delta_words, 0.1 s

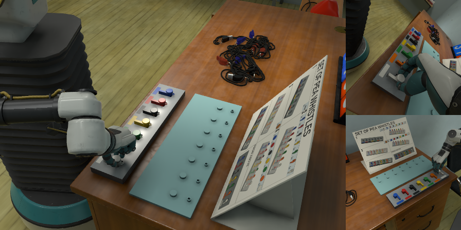R -149 655 569, 1 100 5, 33 -5 94, 18, tips 15 30 124, 24 63 125, 7 62 126, -10 41 61, -21 40 55. Camera 701, 0 66 75, 100 0 0

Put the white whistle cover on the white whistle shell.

R down 2 close 15t500502500i499498499m500498499r500500500l500499500
